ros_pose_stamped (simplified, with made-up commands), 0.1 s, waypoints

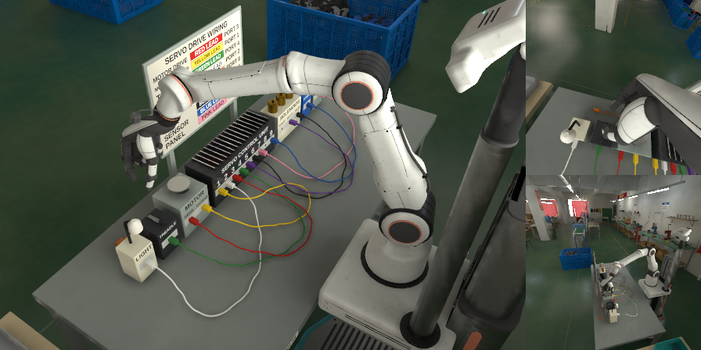R 698 222 256, -13 36 -92, 97 -14 -19, 25, tips 21 34 177, 22 100 178, 9 61 105, -14 57 94, -30 55 85. Base. Camera -65 811 1095, 40 -62 -67, -84 -54 -1
pose: {position: {x: 0.6975, y: 0.2221, z: 0.2561}, orientation: {x: -0.752, y: -0.629, z: -0.066, w: 0.182}}
gripper: {position: 0.0252}
thumb: {thumb_x: 0.0215, thumb_y: 0.0342, thumb_z: 0.1769}
index: {index_x: 0.0219, index_y: 0.0998, index_z: 0.1776}
middle: {middle_x: 0.0088, middle_y: 0.0614, middle_z: 0.1049}
ring: {ring_x: -0.0142, ring_y: 0.0568, ring_z: 0.0937}
little: {little_x: -0.0301, little_y: 0.0552, little_z: 0.0845}
base: {forward: 0.0000, left: 0.0000, turn_left: 0.000}

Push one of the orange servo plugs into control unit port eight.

pose: {position: {x: 0.7482, y: 0.2435, z: 0.2567}, orientation: {x: -0.718, y: -0.667, z: -0.099, w: 0.175}}
gripper: {position: 0.0247}
thumb: {thumb_x: 0.0208, thumb_y: 0.0344, thumb_z: 0.1760}
index: {index_x: 0.0217, index_y: 0.0993, index_z: 0.1776}
middle: {middle_x: 0.0088, middle_y: 0.0614, middle_z: 0.1056}
ring: {ring_x: -0.0143, ring_y: 0.0576, ring_z: 0.0929}
little: {little_x: -0.0298, little_y: 0.0553, little_z: 0.0842}
base: {forward: -0.0001, left: 0.0001, turn_left: 0.000}
